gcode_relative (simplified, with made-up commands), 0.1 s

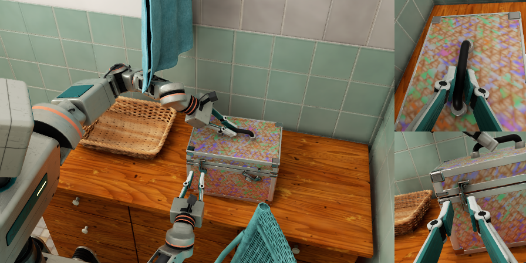R 551 345 171, -4 100 -5, 100 4 0, 25. L 635 519 252, 71 25 -65, 3 -94 -33, 14. Camera 762 -562 1275, -16 71 -69, 97 23 0

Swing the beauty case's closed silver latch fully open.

T1 G91 G1 X-0.3 Y11.2 Z0.4 A0.0 B0.1 C-0.5 S24.7
T2 G91 G1 X0.0 Y0.0 Z0.0 A0.0 B0.0 C0.0 S0.3
